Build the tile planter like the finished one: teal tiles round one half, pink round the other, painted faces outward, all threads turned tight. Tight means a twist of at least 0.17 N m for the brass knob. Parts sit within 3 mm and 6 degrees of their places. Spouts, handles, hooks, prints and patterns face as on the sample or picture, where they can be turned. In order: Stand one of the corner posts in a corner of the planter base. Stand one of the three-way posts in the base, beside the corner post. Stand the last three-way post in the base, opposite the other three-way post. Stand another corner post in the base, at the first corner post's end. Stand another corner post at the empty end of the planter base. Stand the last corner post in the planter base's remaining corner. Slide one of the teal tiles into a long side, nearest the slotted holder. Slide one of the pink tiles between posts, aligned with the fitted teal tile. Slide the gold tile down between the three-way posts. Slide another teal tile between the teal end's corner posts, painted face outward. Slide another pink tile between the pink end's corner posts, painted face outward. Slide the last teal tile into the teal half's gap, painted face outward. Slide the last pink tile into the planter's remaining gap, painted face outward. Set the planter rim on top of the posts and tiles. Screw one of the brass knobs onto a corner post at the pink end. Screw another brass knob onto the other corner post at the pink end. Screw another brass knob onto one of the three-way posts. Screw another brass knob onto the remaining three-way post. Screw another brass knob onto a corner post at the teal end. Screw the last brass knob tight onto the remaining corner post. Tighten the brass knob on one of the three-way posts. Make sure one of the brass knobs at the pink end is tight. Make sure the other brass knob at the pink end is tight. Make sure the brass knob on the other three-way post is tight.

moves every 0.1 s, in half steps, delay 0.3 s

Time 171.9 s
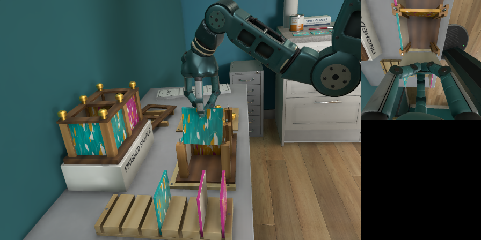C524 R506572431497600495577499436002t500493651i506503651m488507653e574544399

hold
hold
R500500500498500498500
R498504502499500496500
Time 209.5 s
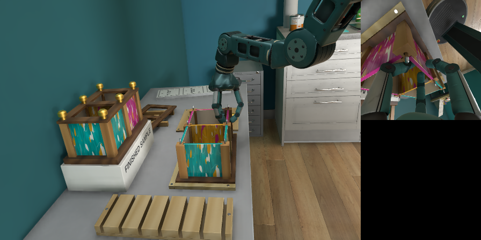C524 R526598473496592462533465412027t500478653i518511653m481511653e570536425

R500482500
R500464500502500498500
R502446498509500497500
R502438498519500497500t500495500i504502500m495503500
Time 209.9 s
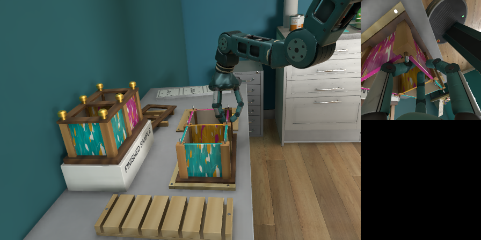C524 R526598473496592462533465412025t500479653i518510652m482510652e570536425

R504444501531502497500t500489500i509505500m491505500
R506452501538502495500t500485500i513508500m486508500
R508456501538502495500t500487500i512507500m488507500
R506460501533502496500
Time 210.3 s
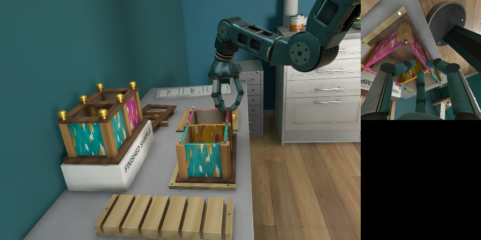C524 R526587473497596471533474409029t500477653i520511652m480511652e571537422

R504468501523502498500
R504480503513502498500
hold
hold
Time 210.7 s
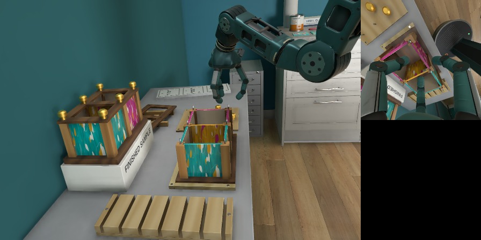C524 R527578474500600496531497405059t500462653i532519652m468519653e574541413

R500502500500500500500
hold
hold
hold
hold
